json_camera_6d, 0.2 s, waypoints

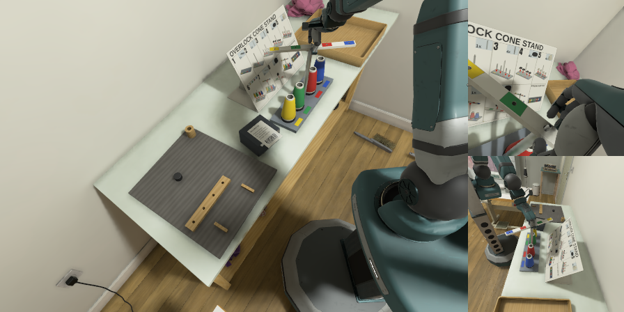R 278 -391 901, 0 52 85, 2 -85 52, 21, tips 17 21 107, 17 72 108, 6 43 74. Base. Camera 1636, -11 -54 -83
{"arm": {"position": [0.278, -0.391, 0.901], "rotation": [-1.000, -0.014, 0.012, 0.018, -0.853, 0.521], "gripper": 0.021, "thumb": [0.017, 0.021, 0.107], "index": [0.017, 0.072, 0.108], "middle": [0.006, 0.043, 0.074]}, "base": [0.000, 0.000, 0.000]}

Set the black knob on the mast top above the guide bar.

{"arm": {"position": [0.276, -0.400, 0.887], "rotation": [-1.000, -0.013, 0.010, 0.017, -0.853, 0.521], "gripper": 0.021, "thumb": [0.017, 0.021, 0.106], "index": [0.017, 0.072, 0.108], "middle": [0.006, 0.043, 0.074]}, "base": [0.000, 0.000, 0.000]}
